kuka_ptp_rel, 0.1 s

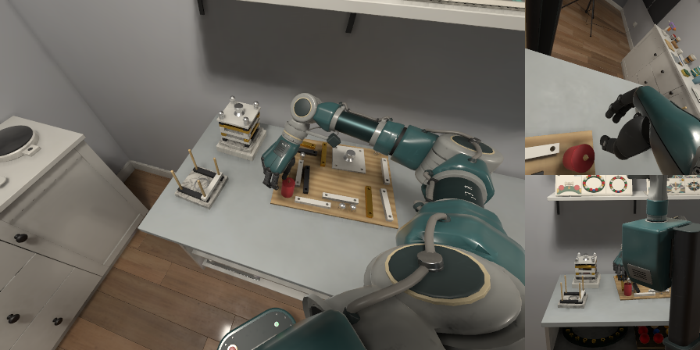R joints 46 64 -56 96 109 -82 -85, 433 -249 132, 0 -1 -100, -31 95 -1, 28, tips 15 25 124, 23 69 126, 6 68 125, -10 40 66, -21 39 60. Torso joints 761. Base. Head -26 54. Camera 119 -38 673, 53 -26 -81, -44 -90 0

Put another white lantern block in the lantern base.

PTP_REL {A1 -0.56, A2 0.61, A3 -0.27, A4 -0.79, A5 -0.26, A6 -2.24, A7 -4.79}
GRIP(28.4)
